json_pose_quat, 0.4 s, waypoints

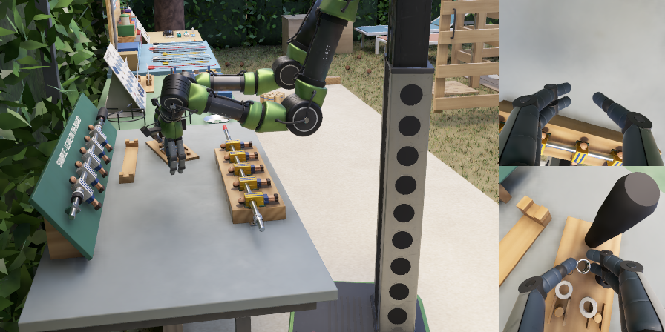R 695 -149 863, 28 -45 -85, -64 -74 19, 16, tips 0 -17 145, 12 15 146, -12 18 147. L 543 302 925, 0 1 -100, 50 -87 -1, 31, tips 0 25 145, 12 -24 147, -12 -23 147. Base. Camera 121 1869 1514, 12 -93 -35, -99 -12 -3
{"right": {"position": [0.695, -0.149, 0.863], "rotation": [0.177, 0.910, -0.310, 0.212], "gripper": 0.016, "thumb": [0.000, -0.017, 0.145], "index": [0.012, 0.015, 0.146], "middle": [-0.012, 0.018, 0.147]}, "left": {"position": [0.543, 0.302, 0.925], "rotation": [0.003, -0.967, -0.256, 0.001], "gripper": 0.031, "thumb": [0.000, 0.025, 0.145], "index": [0.012, -0.024, 0.147], "middle": [-0.012, -0.023, 0.147]}, "base": [0.000, 0.000, 0.000]}

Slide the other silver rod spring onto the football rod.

{"right": {"position": [0.687, -0.155, 0.891], "rotation": [0.122, 0.912, -0.321, 0.223], "gripper": 0.001, "thumb": [0.000, -0.012, 0.143], "index": [0.012, 0.012, 0.145], "middle": [-0.012, 0.011, 0.145]}, "left": {"thumb": [0.000, 0.024, 0.145], "index": [0.012, -0.023, 0.146], "middle": [-0.012, -0.024, 0.147]}}
